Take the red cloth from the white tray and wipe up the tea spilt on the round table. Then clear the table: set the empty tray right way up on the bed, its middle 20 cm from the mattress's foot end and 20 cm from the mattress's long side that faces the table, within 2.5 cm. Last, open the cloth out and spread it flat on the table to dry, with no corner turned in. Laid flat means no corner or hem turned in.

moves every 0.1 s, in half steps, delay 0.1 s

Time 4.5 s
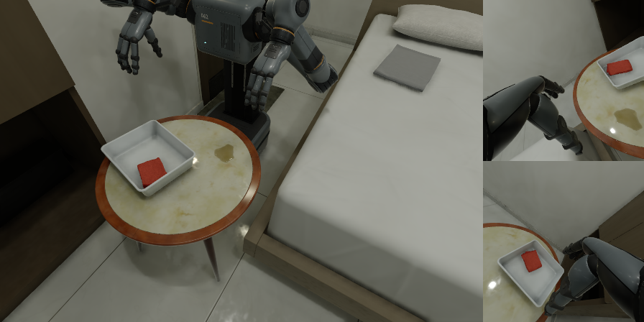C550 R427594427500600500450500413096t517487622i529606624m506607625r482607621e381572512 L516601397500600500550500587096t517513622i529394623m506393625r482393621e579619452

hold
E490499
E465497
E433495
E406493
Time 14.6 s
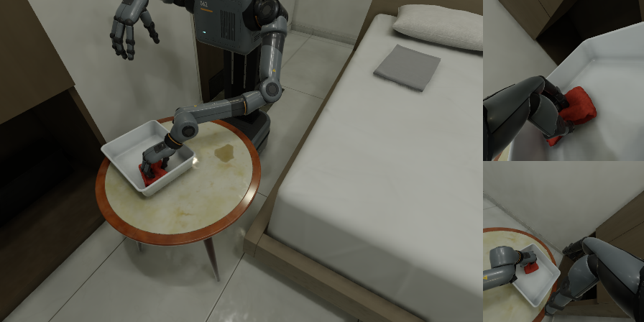C550 R427583427500600500450500413096t517487622i529606624m506607625r482607621e381561512 L424678386482598489586521547026t517479623i525438625m506437625r486438621e529634449

L500508500t500494500i499507499m500506499r500505500
Lt500492499i499507499m500506499r500505500
Lt500492499i499507499m500506499r500505500
Li499506500m500505500r500505500
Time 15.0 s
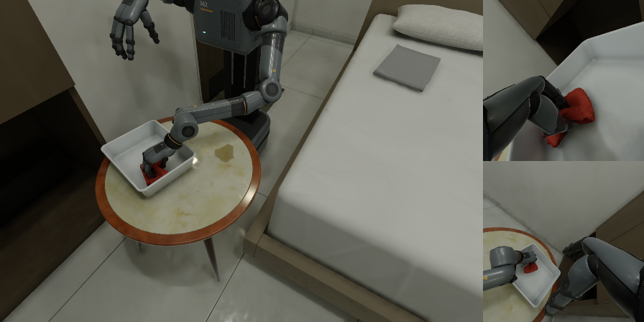C550 R427583427500600500450500413096t517487622i529606624m506607625r482607621e381561512 L423679386482598489586521547014t516474624i524444625m506443625r487444621e529634449

Lt501494500i499506499m500505500r500505500
L502510500t501493500i499507499m500506500r500505500
Lt501493500i500504499m500507499r500505500
Lt501494499i500504499m500503499
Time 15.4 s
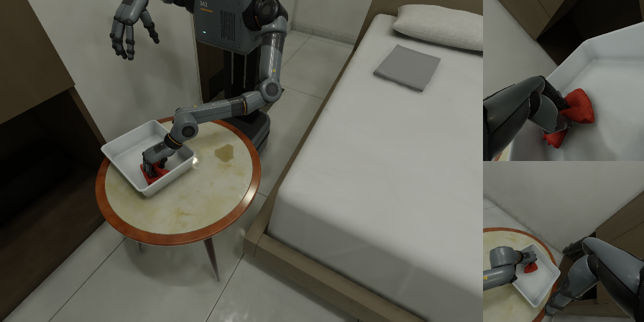C550 R427583428500600500450500413096t517487622i529606624m506607625r482607621e381561512 L423678386481598489586522547009t515471624i524447626m506446626r487449621e529634449

Lt502487497i499508497m500505497
L502512502t503481495i499512496m500507497
Lt503479494i499513495m500508497
hold
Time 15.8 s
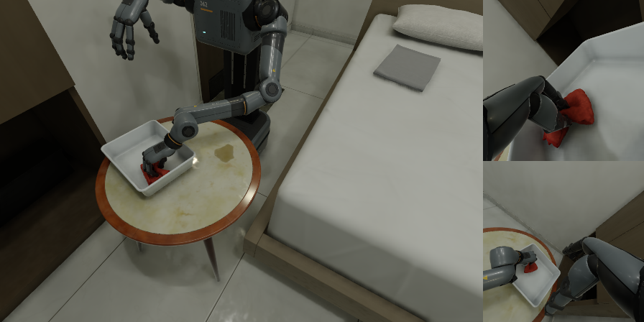C550 R427583427500600500450500413096t517487622i529606624m506607625r482607621e381561512 L423678386481598489586522547005t515469624i524448625m506447626r487452621e529634449

L502502502i499513495m500508496
L504470502
L506432501t503481494
L504408502
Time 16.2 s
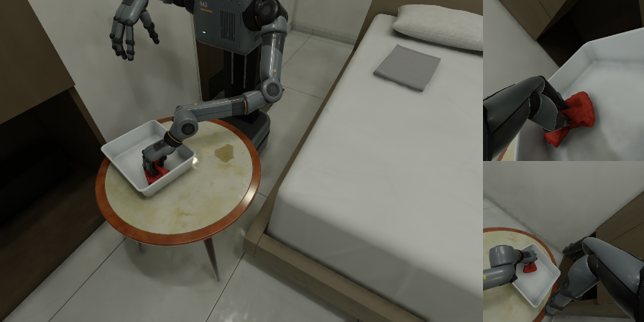C550 R427583427500600500450500413096t517487622i529606624m506607625r482607621e381561512 L424674386482598489586521547004t515468624i524450625m506447626r487452621e530634448

L504406504
L510414503
L520426502500498500500
L545448503502490498500
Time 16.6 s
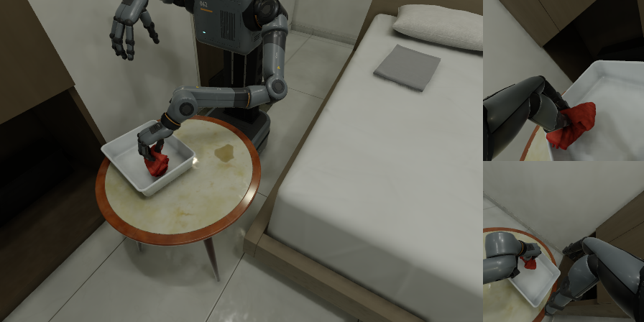C550 R427583427500600500450500413096t517487622i529606624m506607625r482607621e381561512 L426655386482598489585521548004t515468624i524450625m506447626r487452621e533629444

L571470502504478496500
L589488505506472495500
L601500505508470495500
L607506507507470493500
